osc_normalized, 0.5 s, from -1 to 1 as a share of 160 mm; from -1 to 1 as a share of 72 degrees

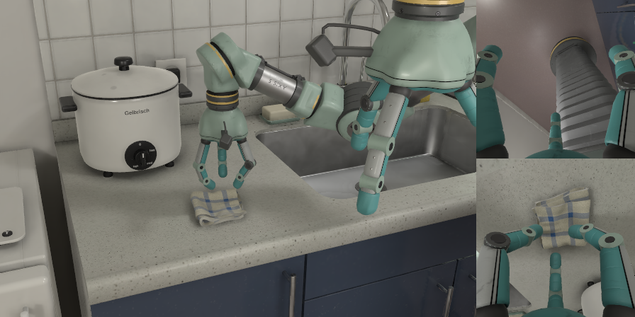R 461 -529 922, 0 0 -100, 68 -73 0, 44, tips 0 -28 147, 24 15 147, -30 17 147. L 452 -22 1166, 0 0 -100, 0 -100 0, 142, tips 0 82 147, 71 -41 147, -71 -41 147. Camera 784 371 1398, -33 -85 -41, -93 37 0

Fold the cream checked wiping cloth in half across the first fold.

[0.000, 0.076, 0.414, 0.002, -0.002, 0.104, 0.03, 0.000, -0.033, 0.000, 0.036, 0.022, 0.004, -0.027, 0.018, 0.000, 0.000, 0.000, 0.000, 0.000, 0.000, 0.000, -1.00, 0.000, 0.000, 0.000, 0.000, 0.000, 0.000, 0.000, 0.000, 0.000]
